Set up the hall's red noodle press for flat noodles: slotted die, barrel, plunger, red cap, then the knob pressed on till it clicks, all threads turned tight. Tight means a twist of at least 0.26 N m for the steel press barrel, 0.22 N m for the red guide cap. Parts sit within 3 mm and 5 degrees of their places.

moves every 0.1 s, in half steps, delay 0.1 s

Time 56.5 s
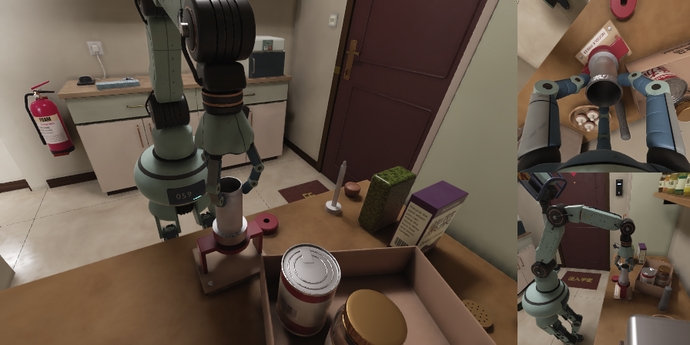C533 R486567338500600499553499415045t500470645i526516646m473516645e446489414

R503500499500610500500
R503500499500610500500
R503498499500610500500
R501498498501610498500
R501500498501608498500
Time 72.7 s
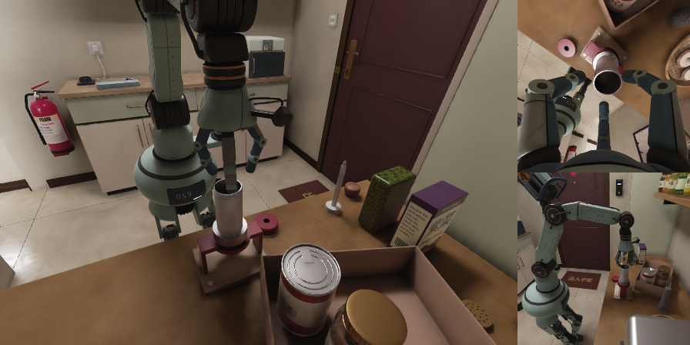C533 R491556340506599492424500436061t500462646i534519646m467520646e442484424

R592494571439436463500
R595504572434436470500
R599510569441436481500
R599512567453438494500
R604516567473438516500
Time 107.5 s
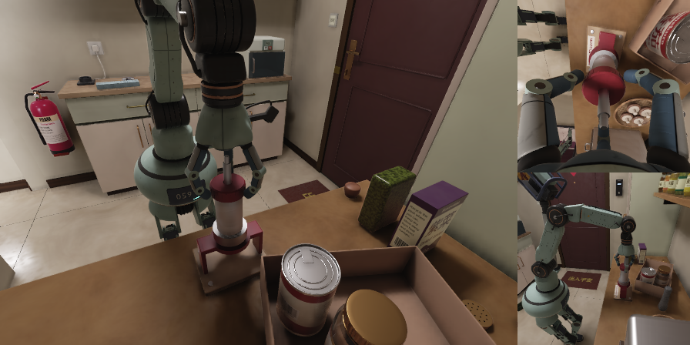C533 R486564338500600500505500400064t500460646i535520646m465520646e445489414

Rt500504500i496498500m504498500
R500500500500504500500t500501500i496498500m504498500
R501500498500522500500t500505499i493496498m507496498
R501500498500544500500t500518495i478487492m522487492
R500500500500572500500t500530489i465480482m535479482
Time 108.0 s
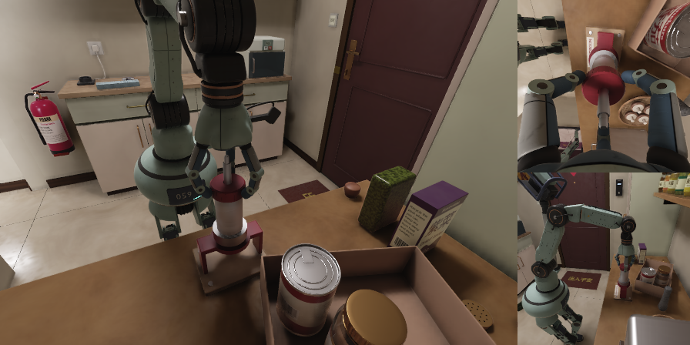C533 R486564337500600500488500401058t500462646i532518646m468519646e446489414

R500500500500594500500t500533486i462479478m538478478
R502500501500602500500
R502500501500604500500
R501500498500604500500t500531487i463478479
R501498498500598500500m537477478
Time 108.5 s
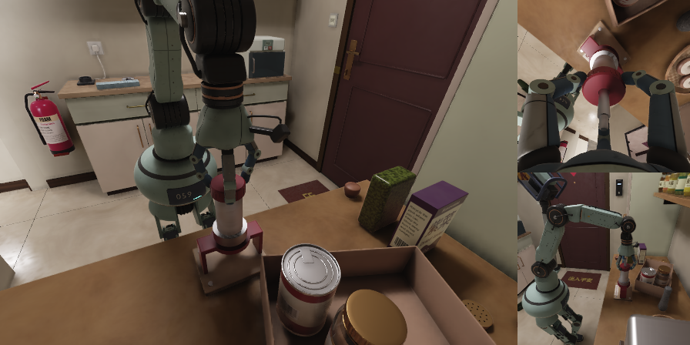C533 R486564337500600500413500452056t500464646i531519646m468519646e445489414

R501498498500582500500
R501500498500562500500
R502500501500544500500
R502498501500536500500
R501498498500534500500
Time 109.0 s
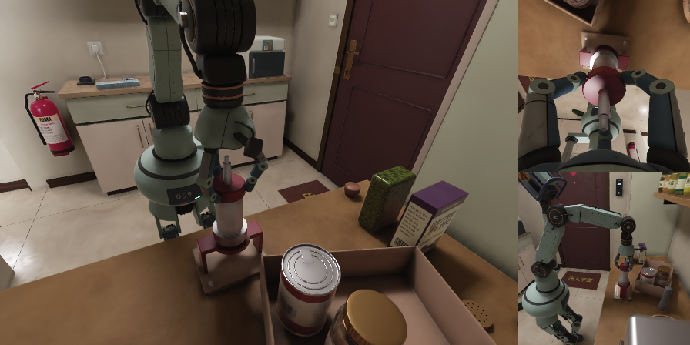C533 R486564337500600500400500502056t500464646i532517646m469520646e446489414

R501498498500530500500m536474478
R503498499500522500500
R503498499500516500500
R503498499500512500500
R503498499500512500500i461481478m535473478
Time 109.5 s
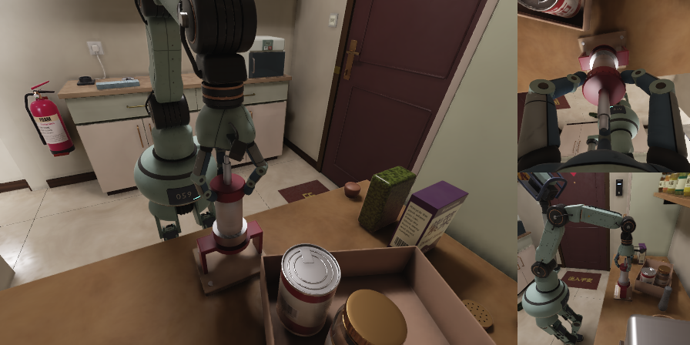C533 R486564337500600500403500525056t500464646i532517646m470520646e446489414

R501498498500512500500
R501498498500512500500
R500500500500498500500
Ri460483478m533471478
hold
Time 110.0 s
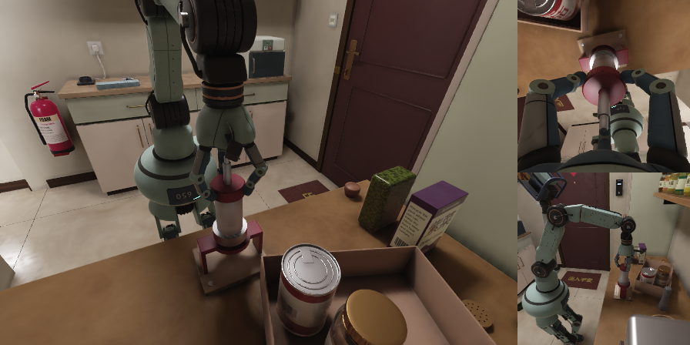C533 R486564338500600500404500527056t500464646i532517646m470520646e446489414

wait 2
R500500500500506500500
R500500500500510500500
R503500499500510500500
R501500498500510500500
Ri459484478m533470478
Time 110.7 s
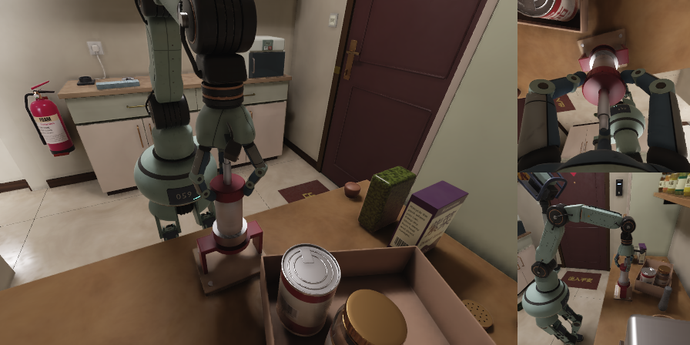C533 R486564338500600500405500530056t500464646i532516646m470521646e446489414

hold
Rm532469478
hold
Ri458486478m531469478
hold
Rt500524491i469486486m528477484
R501500498500502500500t500508498i488496497m509491497
R501500498500500500500t500499500i501500500m499500500
R501500498t500497500i502501500m497501500
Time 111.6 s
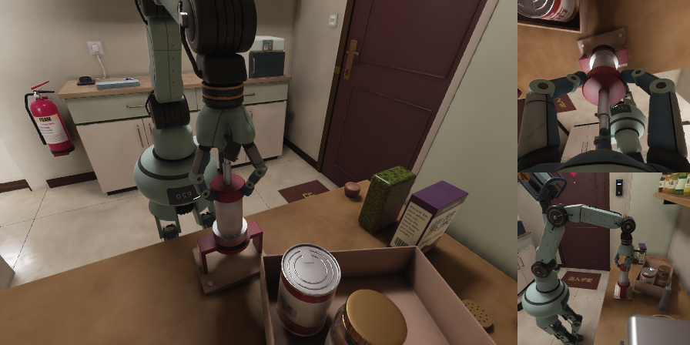C533 R486564338500600500405500531057t500464646i533516646m470521646e446489414

R501498498t500495500i503502500m496502500
R500480500t500493500i505504500m493501500
R500458500500500500500t500495501i504505501m492500501
R500442500500498500500m495500501
R500434500500496500500
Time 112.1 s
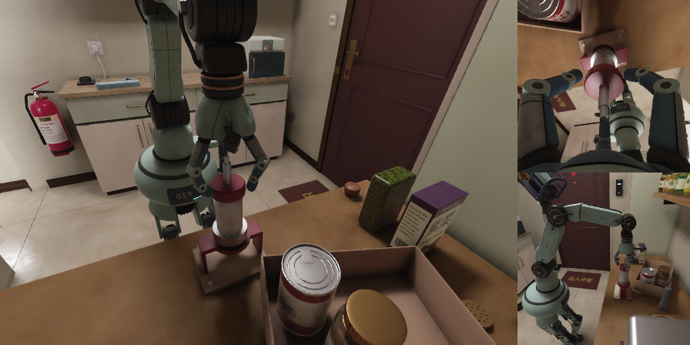C533 R486558337500600499405500531073t500456646i539521646m461523647e445489415

R500430500500494500500
R504430501500492500500m501499500
R513432511499492491500
R525440524496492482500
R547466546493490466500
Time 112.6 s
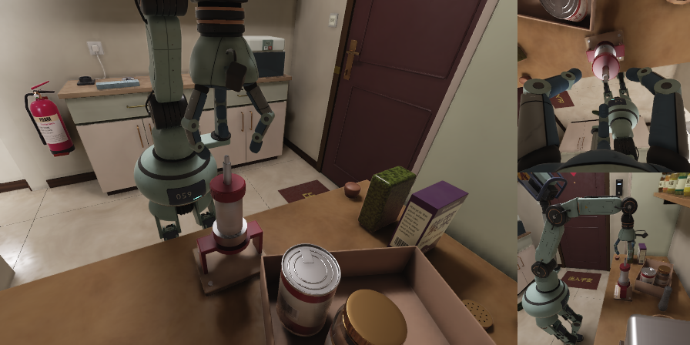C533 R488539339505600498403505524073t500455647i539522647m461522647e444487418

R566500564491488454500
R576526572489490447500
R579544575487490442500
R578556572486490444500
R574562571485492446500
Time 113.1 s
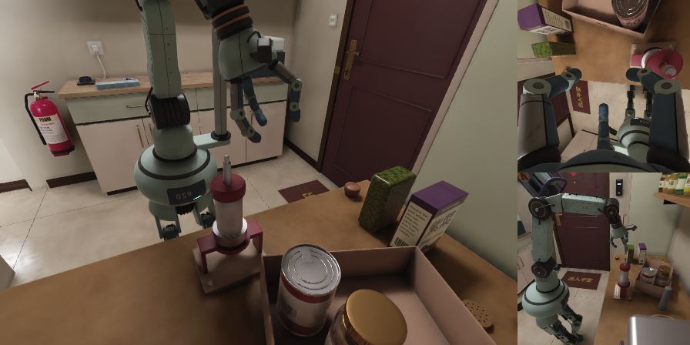C533 R507541355544589492411545513073t500455647i539522647m461522647e435480435

R573566569484492450500
R568566565484492456500
R569570563491492467500
R572572562497492478500
R576574561502488488500
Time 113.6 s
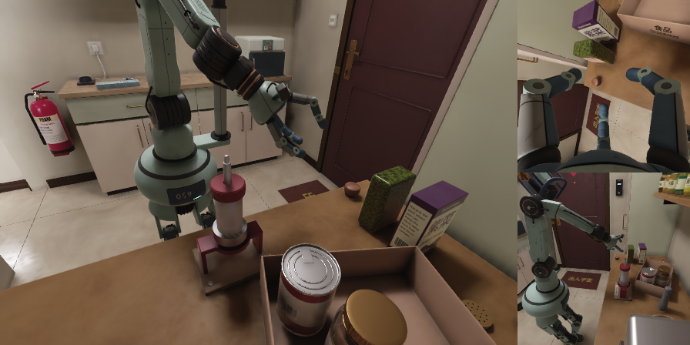C533 R531559375579560487439579497073t500455647i539522647m461522647e433478440

R577572559506486496500
R579574560507484498500
R576576555507486498500
R577578551506488500500
R578580549506488500500
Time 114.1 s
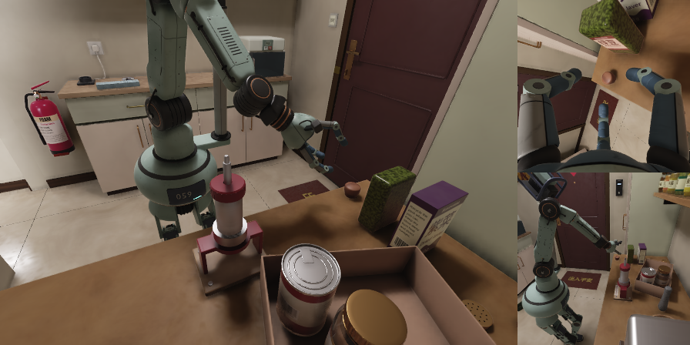C533 R552579390582557500443582494073t500455647i539522647m461522647e452485428

R574582541506490500500
R569582533506494500500
R556570522504496499500
R538552512503496499500
R520528505
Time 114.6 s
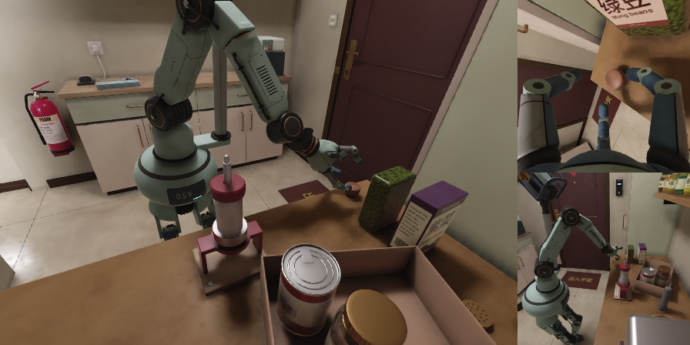C533 R571599400581558509443582494073t500455647i539522647m461522647e471497421

R506510502500500500500
hold
R498502499
hold
hold
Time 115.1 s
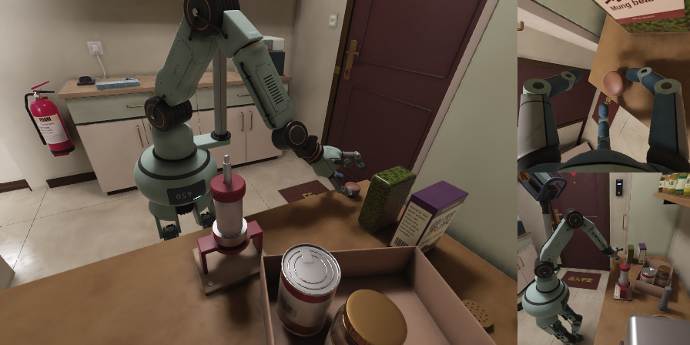C533 R572602400581557509443582494073t500455647i539522647m461522647e472498421

hold
R497500501
R496504501
R502510501
R510518501
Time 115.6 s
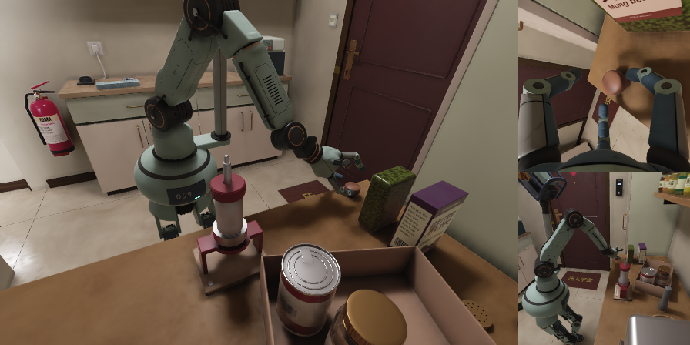C533 R572603400581557509443582494073t500455647i539522647m461522647e472499420

R520526503
R527532503
R522530504
R516522503
R508508501
